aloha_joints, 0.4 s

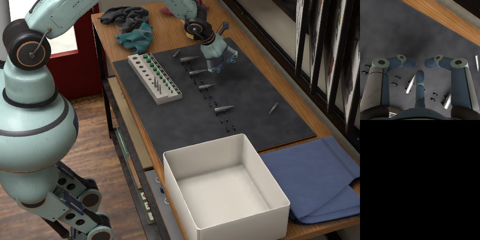R joints -5 45 93 37 6 63, 643 80 99, 49 12 -87, -2 -99 -15, 22, tips 0 -19 132, 16 10 133, -16 9 133. Torso joints 282. Base. Camera -45 -1430 1151, 25 74 -62, 94 -34 -3
[-0.090, 0.777, 1.625, 0.644, 0.112, 1.092, 0.15, 0.000, -0.019, 0.132, 0.016, 0.010, 0.133, -0.016, 0.009, 0.133, 0.282, 0.000, 0.000, 0.000]

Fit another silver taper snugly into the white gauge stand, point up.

[-0.090, 1.037, 1.156, 0.092, 0.340, 1.605, 0.16, 0.000, -0.018, 0.132, 0.016, 0.010, 0.132, -0.017, 0.009, 0.133, 0.282, 0.000, 0.000, 0.000]
